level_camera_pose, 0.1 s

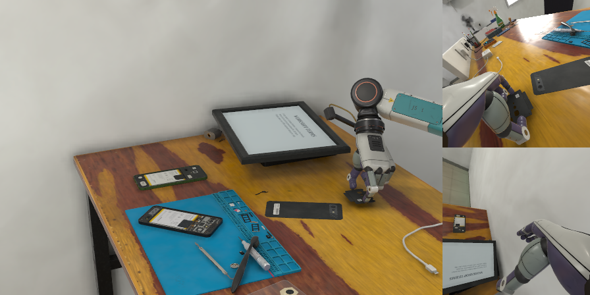R 186 198 1651, 0 100 0, -91 0 40, 93, tips 15 -10 122, 21 103 119, 4 105 123, -13 105 119, -28 101 98. L 283 679 1331, -21 98 -4, -22 -1 97, 29, tips 15 -13 109, 16 -82 109, 7 -32 74, -8 -28 68, -17 -30 60. Camera 692, -1 39 92, 100 2 0
R546550663500600500409500540093t500500500i500500500m500500500r500500500l500500500 L571670583479598496478499597029t500500500i500500500m500500500r500500500l500500500

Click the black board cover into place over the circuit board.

L570667583479598497479499598014t500495499i501506499m500500498r500500497l501500500
